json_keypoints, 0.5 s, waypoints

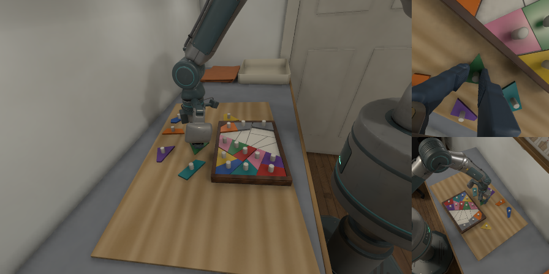R 574 229 28, 1 0 -100, -77 64 0, 23. Base. Camera 222 606 428, 52 -62 -59, -80 -59 -8
{"arm": {"points": [573.2, 229.0, 147.9, 590.7, 215.2, 28.0, 557.4, 242.9, 27.8]}, "base": [0.0, 0.0, 0.000]}

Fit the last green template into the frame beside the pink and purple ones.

{"arm": {"points": [574.5, 228.6, 155.9, 586.2, 219.6, 36.0, 564.5, 237.7, 35.9]}, "base": [0.2, -0.2, 0.000]}
